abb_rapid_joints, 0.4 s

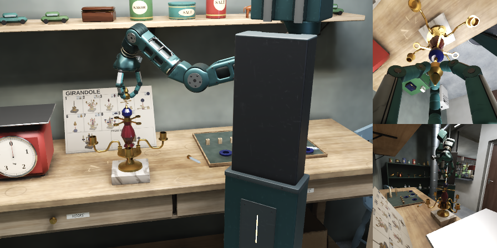R joints -105 64 66 -19 -94 -150, -57 600 346, -8 4 -100, -36 -93 -1, 21, tips 0 -17 152, 16 10 152, -18 10 152. Torso joints 775. Base. Camera -1200 -398 761, 79 51 -34, 53 -85 -1
MoveAbsJ [-105.3,64.2,66.3,-19.4,-93.8,-149.5], vmax, fine, tool0;
g_MoveTo 21.3;
Set_thumb [0.0,-17.1,151.9];
Set_index [16.5,9.5,152.1];
Set_middle [-18.0,10.4,151.8];
Set_torso [775.4];
Set_base [0.0,0.0,0.0];

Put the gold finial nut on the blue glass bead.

MoveAbsJ [-105.6,62.3,66.5,-19.0,-91.9,-149.4], vmax, fine, tool0;
g_MoveTo 6.8;
Set_thumb [0.0,-7.5,147.3];
Set_index [3.9,2.5,145.6];
Set_middle [-5.3,2.9,145.6];
